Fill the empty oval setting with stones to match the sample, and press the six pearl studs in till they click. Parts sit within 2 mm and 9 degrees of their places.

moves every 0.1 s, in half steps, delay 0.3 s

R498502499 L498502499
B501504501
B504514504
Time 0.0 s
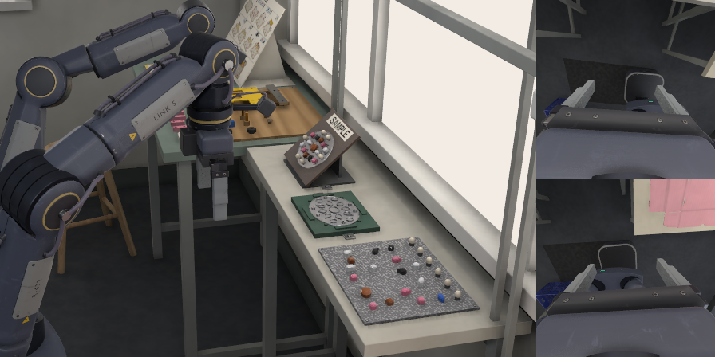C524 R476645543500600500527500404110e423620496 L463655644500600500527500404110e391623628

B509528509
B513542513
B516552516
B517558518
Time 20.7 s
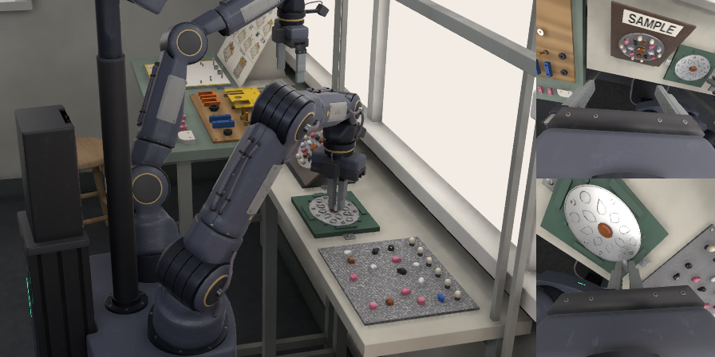C524 R536705663500600500589500454010e503626593 L511655747500600500537500407110e447626708

R492508559502462501500
R493512550500464500500
R495520539500468500500
R497524528501476498500
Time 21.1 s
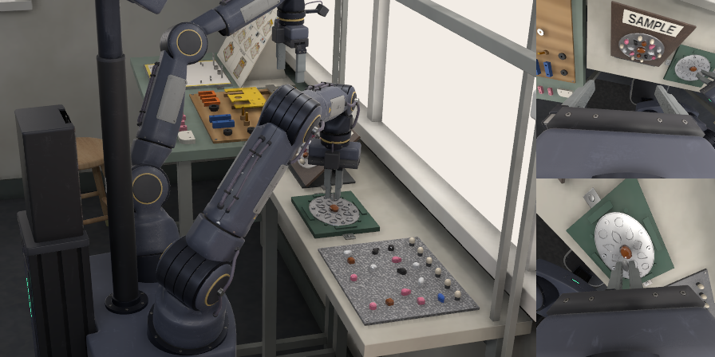C524 R535705678500600500599500484010e507632606 L511655747500600500537500407110e447625708

R496528514501486498500
R498524503
R499516497
hold
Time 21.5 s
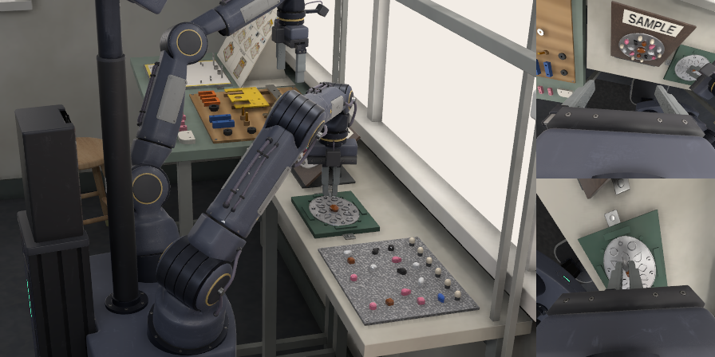C524 R534709686500600500600500503010e508636612 L511655747500600500537500407110e447625708

hold
hold
hold
hold
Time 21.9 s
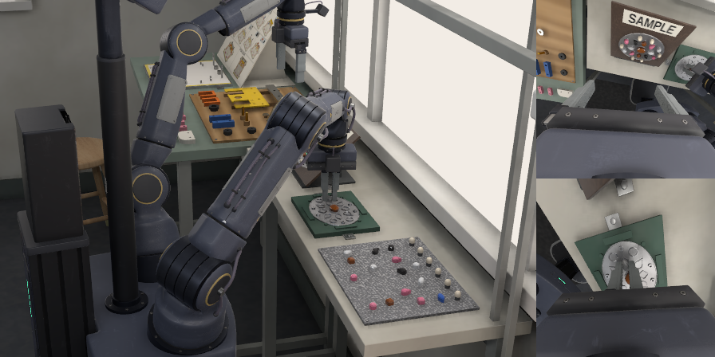C524 R534712687500600500600500506010e509637612 L511655747500600500537500407110e447625708

R498500496
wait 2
R499500497
hold
R499502497
R499504497
R499508497
R499510497
R499512497
hold
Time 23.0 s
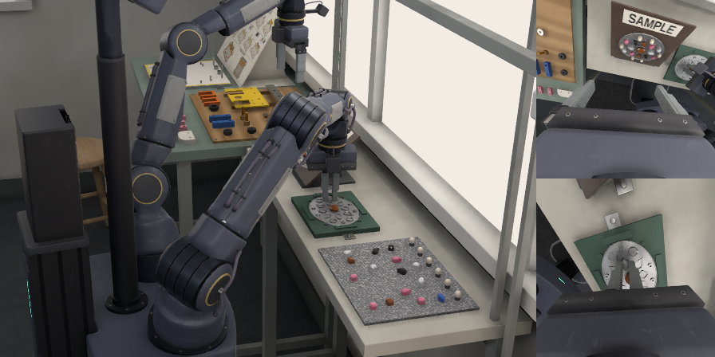C524 R534712686500600500600500506010e509637612 L511655747500600500537500407110e447625708

hold
hold
R499502497500502500510
R498502496500502500504
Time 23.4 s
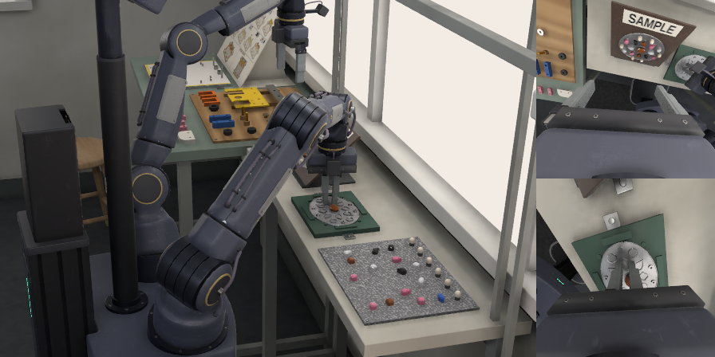C524 R534714686500600500600500506010e509637612 L511655747500600500537500407110e447625708

R498502496500500500500
hold
hold
hold
R498490499
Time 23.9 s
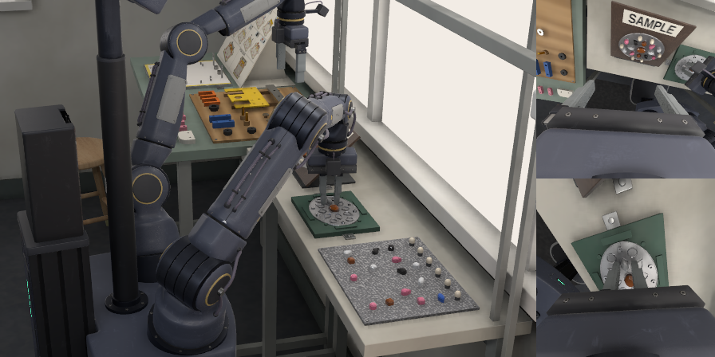C524 R534714686500600500600500505014e509637612 L511655747500600500537500407110e447626708

R498468499
R502456489500502500509
R511462471500506500500
R522474450500510500500
R530486429500514500500
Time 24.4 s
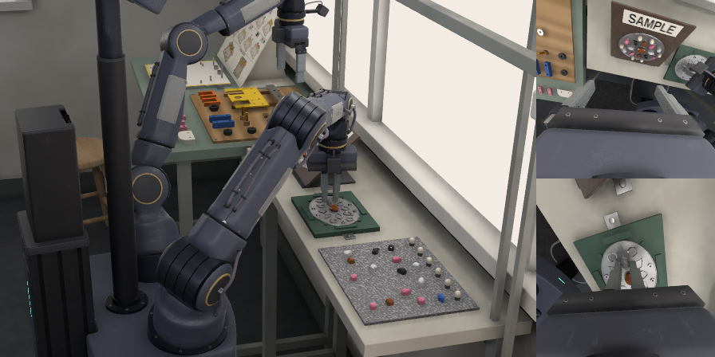C524 R534710686500600500600500505014e509636611 L511655747500600500537500407110e447625708

R536494414500516500500
R541498408500516500500
R543502404500516500500
R542502401500516500500
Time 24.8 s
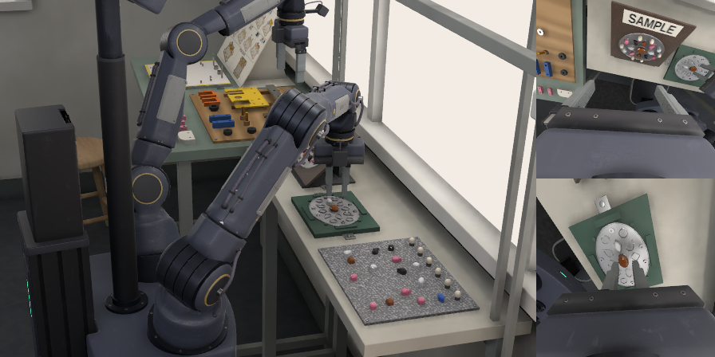C524 R538705677500600500600500498023e508632604 L511655747500600500537500407110e447626708

R543504400500514500500
R542504401500514500500
R545504401500516500500
R542504406500516500500
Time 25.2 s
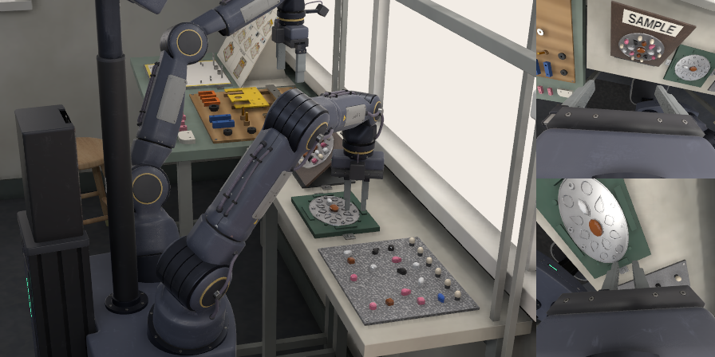C524 R547705658500600500599500487023e508628590 L511655747500600500537500407110e447626708

R542504401500516500500
R542504401500516500500
R544502402500514500500
R542504406498514499500
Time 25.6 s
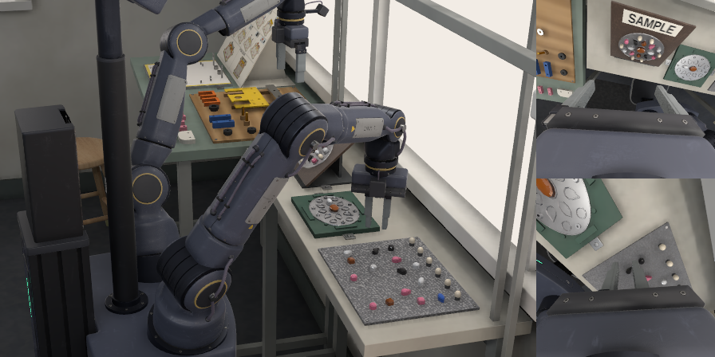C524 R557706638500600500597500476023e506626578 L511655747500600500537500407110e447626708

R542506406498516499500
R536510414500516500500
R531516427500514500500
R522522445498512499500
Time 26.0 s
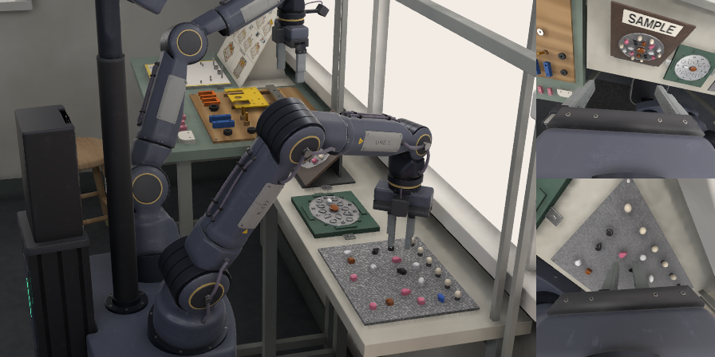C524 R567706615500600500593500464023e505626569 L511655747500600500537500407110e447626708

R513518468
R505510484500502500500
hold
hold
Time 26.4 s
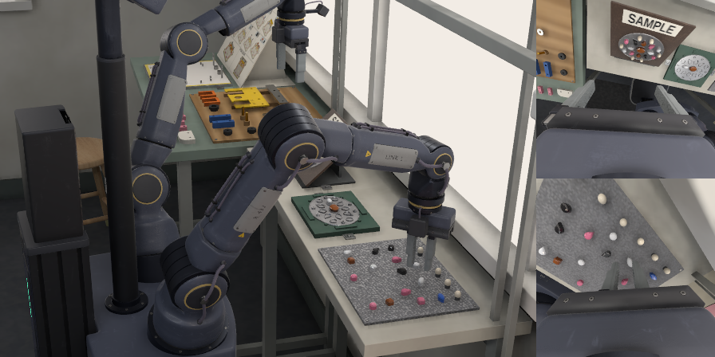C524 R574710601500600500589500455023e506627566 L511655747500600500537500407110e447626708

hold
hold
R497500501
hold
R497500501
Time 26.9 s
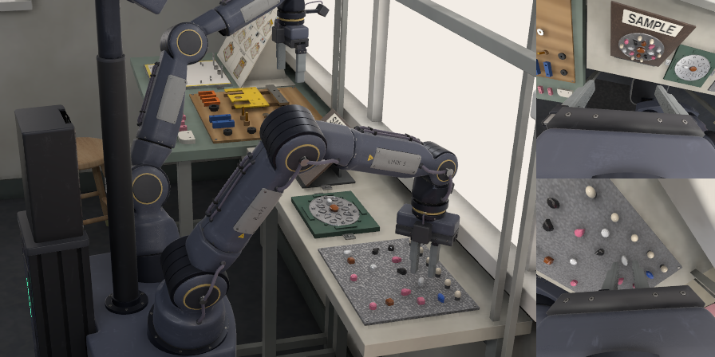C524 R574710600500600500589500455023e506627565 L511655747500600500537500407110e447626708

R497502501
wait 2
R497512501
R496524500
R497526498500502500500
R498520499
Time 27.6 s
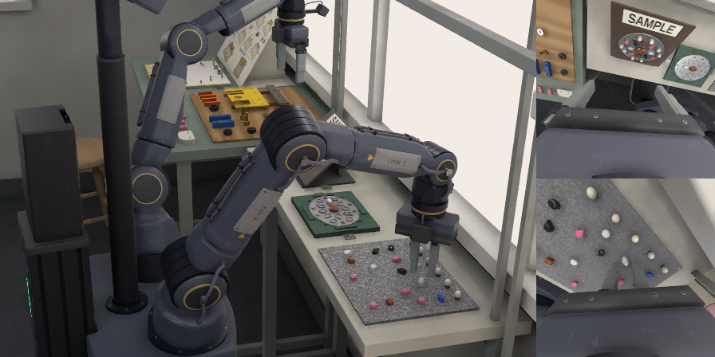C524 R574711601500600500589500455023e506627566 L511655747500600500537500407110e447626708

R498512499
hold
hold
R497500501500500500477
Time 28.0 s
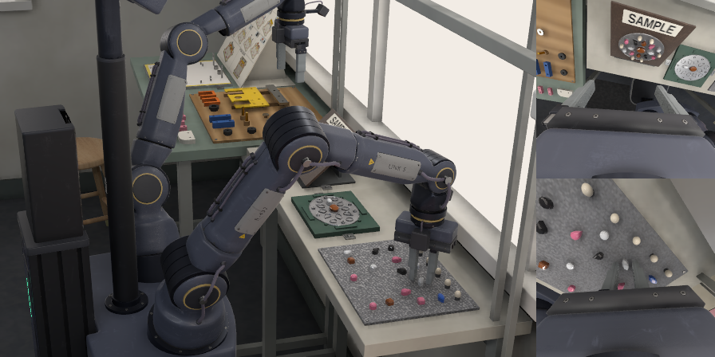C524 R574715601500600500589500454023e507628566 L511655747500600500537500407110e447626708

hold
hold
hold
hold
hold
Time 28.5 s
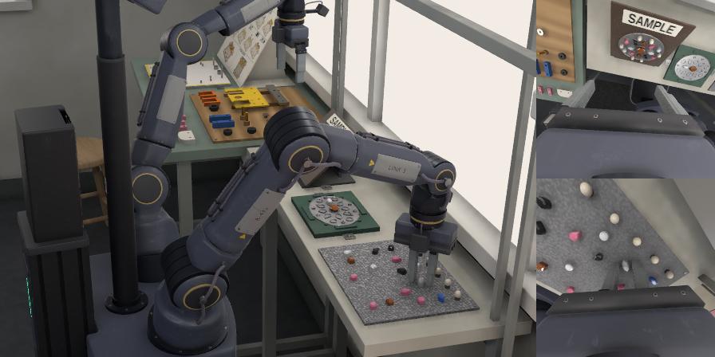C524 R574715601500600500589500454023e507628566 L511655747500600500537500407110e447626708

hold
hold
R498478499
R497456501500498500500
R488452516500494500500
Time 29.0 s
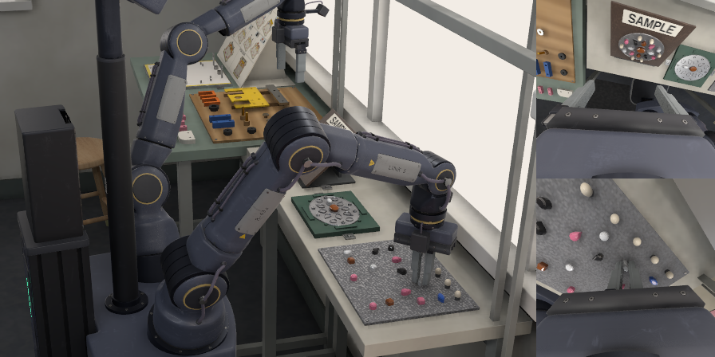C524 R574715601500600500589500454010e507628566 L511655747500600500537500407110e447626708

R477462537500488500500
R467474562500484500500
R457484577500482500500
R451494590500482500500
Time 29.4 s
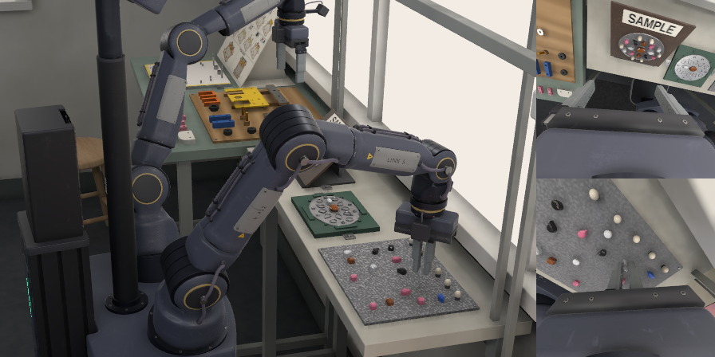C524 R573708603500600500590500457010e505626566 L511655747500600500537500407110e447626708

R446498598500480500500
R445502600500480500500
R445500600500480500500
R446500598502480501500
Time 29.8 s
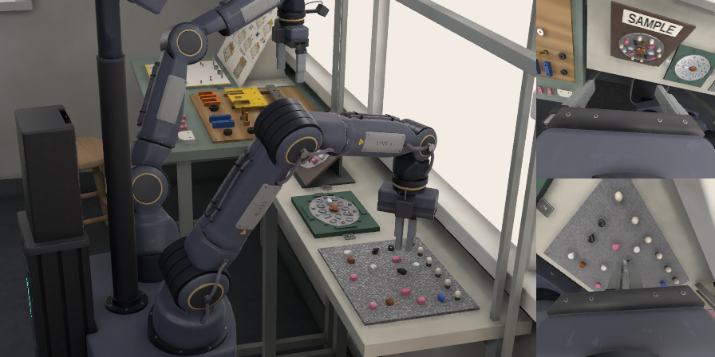C524 R564705620500600500595500469010e504625572 L511655747500600500537500407110e447626708

R446500598502480501500
R447502597501482498500
R446502598501482498500
R450506592502480501500
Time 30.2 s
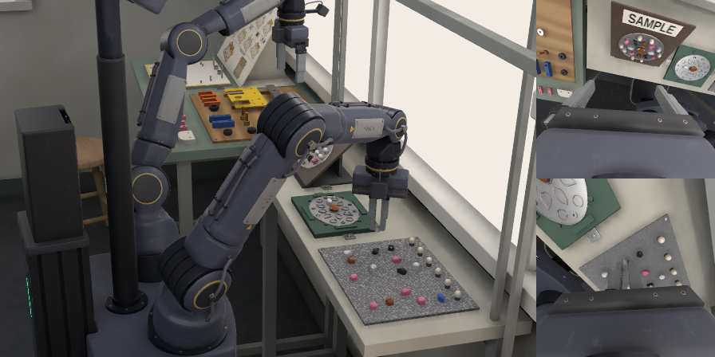C524 R554704639500600500598500482010e506626579 L511655747500600500537500407110e447626708

R454512582502480501500
R464520562500484500500
R474526543501488498500
R485528524
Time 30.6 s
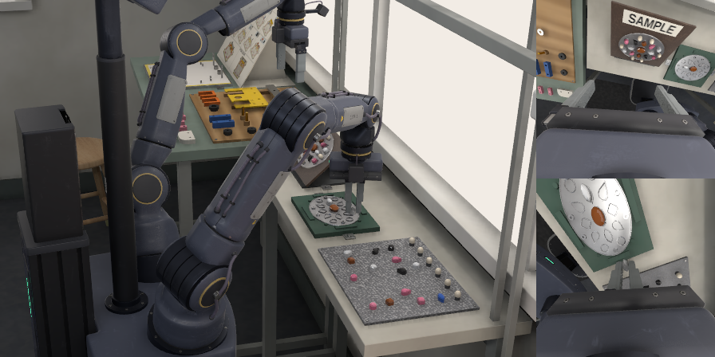C524 R543705661499600500600501497010e508629593 L511655747500600500537500407110e447626708

R494524506
R499514497
R499506497
R499502497500498500500
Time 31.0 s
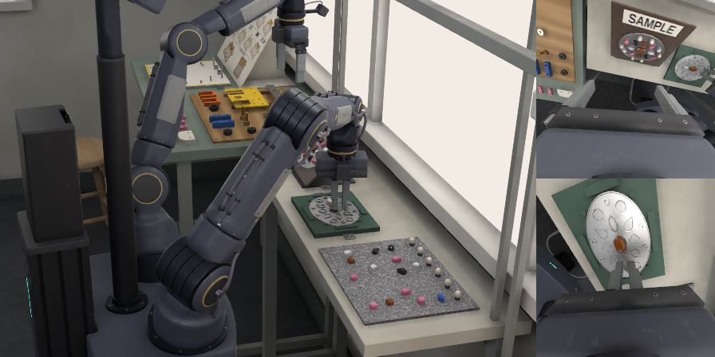C524 R538710670500600500600500504010e508630598 L511655747500600500537500407110e447625708

hold
hold
hold
hold
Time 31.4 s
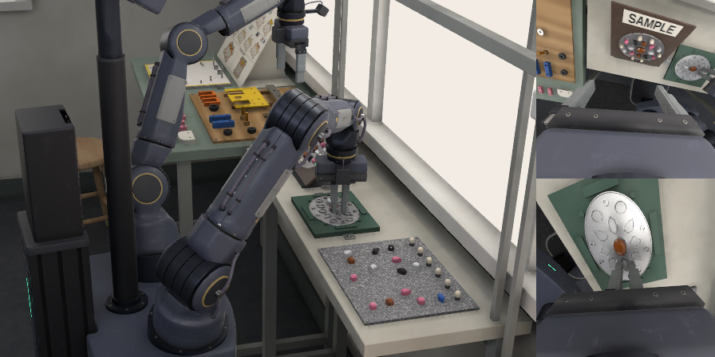C524 R538712670500600500600500505010e509631598 L511655747500600500537500407110e447626708

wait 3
R498504496
R498508496
R499510497
R499510497
R499508497
hold
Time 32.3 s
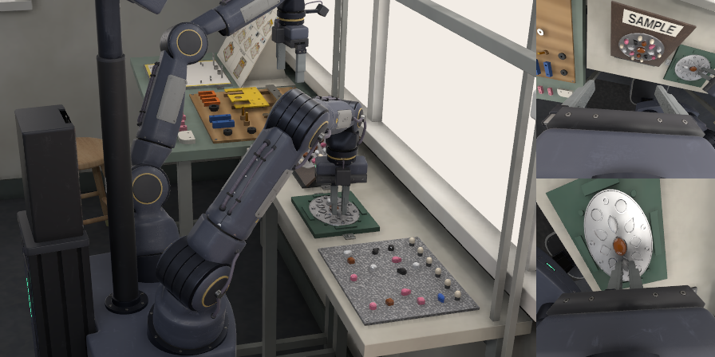C524 R538712669500600500600500505010e509631598 L511655747500600500537500407110e447626708

hold
R498502499500500500510
R498502499500500500504
hold
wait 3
